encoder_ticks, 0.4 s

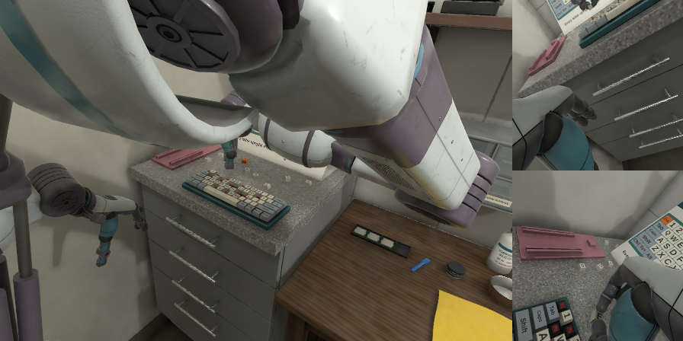R joints 59 35 -73 115 30 -71 51, 577 32 919, -1 1 -100, 89 45 0, 3, tips 24 40 133, 27 73 135, 9 54 90. L joints -30 19 -9 137 -5 -60 22, 292 199 783, 2 2 -100, -100 1 -2, 119, tips 22 14 152, 30 -130 154, 6 -130 154. Torso joints 560. Base. Camera -162 -305 1332, 84 28 -47, 35 -93 7
2714,2443,1216,3361,2388,1240,2624,3,24,40,133,27,73,135,9,54,90,1707,2264,1950,3610,1989,1366,2294,119,22,14,152,30,-130,154,6,-130,154,560,0,0,2048

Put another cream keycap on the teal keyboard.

2646,2364,1220,3425,2198,888,3007,1,24,41,133,27,72,135,9,54,90,1707,2263,1950,3611,1987,1365,2294,119,21,14,152,30,-130,154,6,-130,154,560,0,0,2048
